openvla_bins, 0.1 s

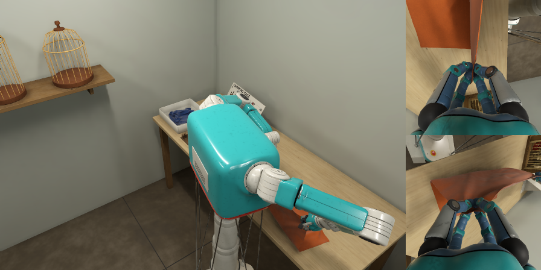R 464 397 1405, -24 30 92, 49 -78 38, 0, tips 0 -6 123, 6 0 125, 0 6 125, -8 0 125. L 342 197 1682, -2 84 54, -42 48 -77, 0, tips 0 6 124, 8 0 124, 0 -7 124, -5 0 127. Base. Camera 1353, -2 -81 -59

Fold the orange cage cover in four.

135 129 131 125 127 130 0 128 128 128 128 128 128 128 128 128 128 128 128 136 129 131 127 125 131 0 128 128 128 128 128 128 128 128 128 128 128 128 128 128 128
